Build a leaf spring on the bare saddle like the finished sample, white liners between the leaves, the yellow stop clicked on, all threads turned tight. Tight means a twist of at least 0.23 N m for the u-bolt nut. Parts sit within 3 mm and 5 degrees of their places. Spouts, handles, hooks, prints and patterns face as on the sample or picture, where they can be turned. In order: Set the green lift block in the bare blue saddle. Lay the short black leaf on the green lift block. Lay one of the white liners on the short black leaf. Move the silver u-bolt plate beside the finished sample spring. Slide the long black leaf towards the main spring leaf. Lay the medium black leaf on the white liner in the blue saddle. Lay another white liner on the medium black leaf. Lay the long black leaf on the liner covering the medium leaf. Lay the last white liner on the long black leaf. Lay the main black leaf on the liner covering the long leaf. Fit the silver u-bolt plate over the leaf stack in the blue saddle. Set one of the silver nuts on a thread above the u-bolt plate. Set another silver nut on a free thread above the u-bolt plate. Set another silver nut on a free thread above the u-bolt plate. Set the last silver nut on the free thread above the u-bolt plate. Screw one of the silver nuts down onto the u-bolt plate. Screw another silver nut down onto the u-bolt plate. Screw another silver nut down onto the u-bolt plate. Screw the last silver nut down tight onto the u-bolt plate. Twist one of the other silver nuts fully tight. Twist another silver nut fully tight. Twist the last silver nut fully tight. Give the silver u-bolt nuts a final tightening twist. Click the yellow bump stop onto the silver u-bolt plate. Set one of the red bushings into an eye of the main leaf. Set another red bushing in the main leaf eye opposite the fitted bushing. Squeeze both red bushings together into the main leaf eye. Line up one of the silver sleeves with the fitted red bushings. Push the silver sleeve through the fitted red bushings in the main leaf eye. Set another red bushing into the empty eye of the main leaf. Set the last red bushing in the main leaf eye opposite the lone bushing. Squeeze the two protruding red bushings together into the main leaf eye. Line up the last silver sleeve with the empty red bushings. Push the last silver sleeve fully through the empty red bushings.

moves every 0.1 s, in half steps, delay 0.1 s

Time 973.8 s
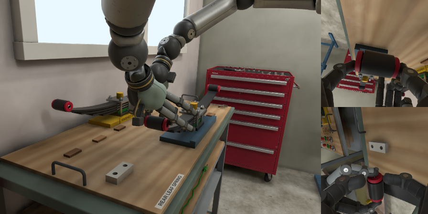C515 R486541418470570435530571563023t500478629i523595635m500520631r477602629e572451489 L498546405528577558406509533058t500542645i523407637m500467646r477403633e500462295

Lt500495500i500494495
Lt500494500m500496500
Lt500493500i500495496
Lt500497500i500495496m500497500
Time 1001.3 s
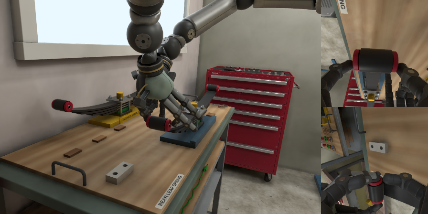C515 R486541418470570435530571563023t500478629i523595635m500520631r477602629e572451489 L500546406519591538410501543060t500540644i523397629m500463646r477398629e497452309

Lt500476495i500504503m500536489r500506505
L504498500t500463488i500506505m500552476r500506505
Lt500461486i500506505m500553474r500506505
Lt500459485i500506505m500554473r500506505
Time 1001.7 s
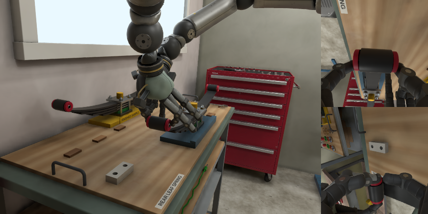C515 R486541418470570435530571563023t500478629i523595635m500520631r477602629e572451489 L500546406519591538410501543054t500538644i523402633m500466646r477403633e497452309

Lt500461486i500506505m500552474r500507505
Lt500463487i500507505m500550476r500507505
Lt500464488i500507504m500549478r500505504
Lt500465489i500504502m500548479r500506503
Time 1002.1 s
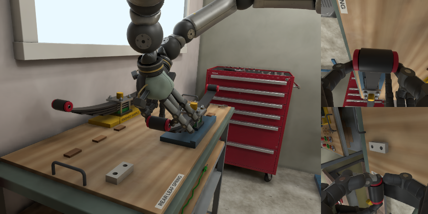C515 R486541418470570435530571563023t500478629i523595635m500520631r477602629e572451489 L500546406519591538410501543054t500537644i523410639m500466646r477410639e497452309

Li500504502r500503502
Lt500466489i500506503m500547479r500500499
Li500507504
Li500506503m500547480
